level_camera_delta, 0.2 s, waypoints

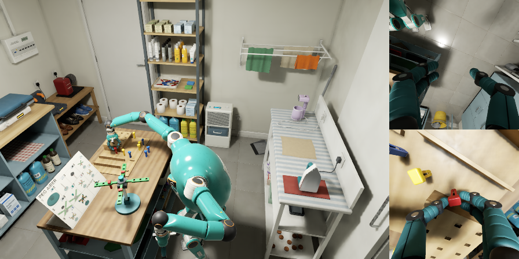R -683 1305 1588, 0 100 0, -94 0 -34, 20, tips 0 -18 146, 12 18 147, -12 19 146. L -164 1159 633, -1 100 -1, 13 -1 -99, 59, tips 0 39 145, 12 -37 146, -12 -37 146. Base. Camera 2201, -1 58 81, 100 2 0

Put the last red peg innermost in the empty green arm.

R500496500500500500484t500512496i500492497m500493497 L500500500500500500501t500500500i500500500m500500500 B500500500
